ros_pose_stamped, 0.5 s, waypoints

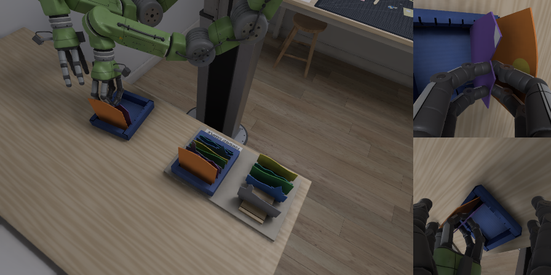R 487 -258 979, 31 35 -89, -56 -68 -47, 126, tips 19 -74 147, 18 74 147, -18 74 147, -18 -74 147. L 478 -143 913, 36 20 -91, 92 10 38, 0, tips 18 16 147, 18 4 140, -18 3 140, -18 16 147. Base. Camera 811 417 1574, -50 -26 -82, -54 84 6
right_pose: {position: {x: 0.4870, y: -0.2576, z: 0.9786}, orientation: {x: -0.913, y: 0.330, z: -0.089, w: 0.223}}
right_gripper: {position: 0.1261}
right_thumb: {thumb_x: 0.0189, thumb_y: -0.0742, thumb_z: 0.1471}
right_index: {index_x: 0.0184, index_y: 0.0736, index_z: 0.1469}
right_middle: {middle_x: -0.0184, middle_y: 0.0744, middle_z: 0.1469}
right_ring: {ring_x: -0.0184, ring_y: -0.0740, ring_z: 0.1466}
left_pose: {position: {x: 0.4778, y: -0.1433, z: 0.9132}, orientation: {x: 0.642, y: 0.737, z: 0.198, w: 0.069}}
left_gripper: {position: 0.0000}
left_thumb: {thumb_x: 0.0183, thumb_y: 0.0163, thumb_z: 0.1468}
left_index: {index_x: 0.0184, index_y: 0.0035, index_z: 0.1397}
left_middle: {middle_x: -0.0184, middle_y: 0.0028, middle_z: 0.1404}
left_ring: {ring_x: -0.0184, ring_y: 0.0163, ring_z: 0.1466}
base: {forward: 0.0000, left: 0.0000, turn_left: 0.000}

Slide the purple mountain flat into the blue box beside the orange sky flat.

right_pose: {position: {x: 0.4869, y: -0.2572, z: 0.9788}, orientation: {x: -0.913, y: 0.330, z: -0.089, w: 0.222}}
right_thumb: {thumb_x: 0.0188, thumb_y: -0.0741, thumb_z: 0.1472}
right_index: {index_x: 0.0184, index_y: 0.0736, index_z: 0.1471}
right_middle: {middle_x: -0.0184, middle_y: 0.0743, middle_z: 0.1469}
right_ring: {ring_x: -0.0184, ring_y: -0.0739, ring_z: 0.1472}
left_pose: {position: {x: 0.4779, y: -0.1435, z: 0.9138}, orientation: {x: 0.643, y: 0.737, z: 0.198, w: 0.070}}
left_gripper: {position: 0.0089}
left_thumb: {thumb_x: 0.0183, thumb_y: 0.0223, thumb_z: 0.1468}
left_index: {index_x: 0.0184, index_y: -0.0025, index_z: 0.1427}
left_middle: {middle_x: -0.0184, middle_y: -0.0032, middle_z: 0.1434}
left_ring: {ring_x: -0.0184, ring_y: 0.0198, ring_z: 0.1466}
base: {forward: -0.0001, left: 0.0003, turn_left: 0.000}
